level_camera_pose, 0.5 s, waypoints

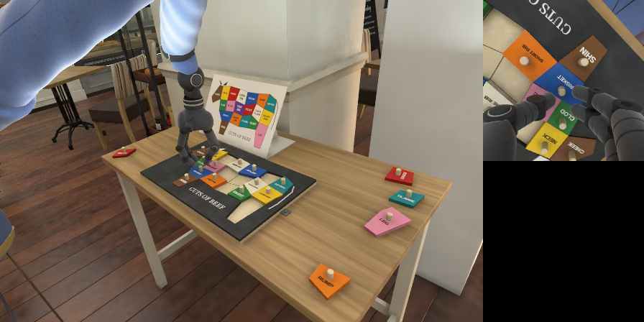R -186 468 859, -7 100 -3, -99 -7 16, 23, tips 0 -23 177, 15 22 178, -15 22 178. Base. Camera 529, -5 49 87, 100 10 0
R454617465493600497401493516023t500500500i500500500m500500500 B500500500

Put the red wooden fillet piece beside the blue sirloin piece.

R435610477494600497400495508023t500499500
